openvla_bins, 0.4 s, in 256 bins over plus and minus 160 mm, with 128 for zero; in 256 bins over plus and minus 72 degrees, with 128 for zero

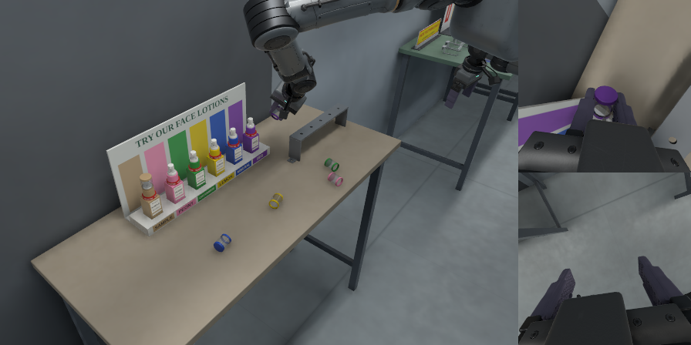R 699 -261 1461, -2 66 75, 79 -46 42, 94. L 62 -197 1363, -29 34 89, 82 57 5, 29. Base. Camera 1611, 0 -80 -60

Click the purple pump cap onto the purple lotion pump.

128 128 128 128 128 128 255 97 126 96 180 121 95 52 128 128 128
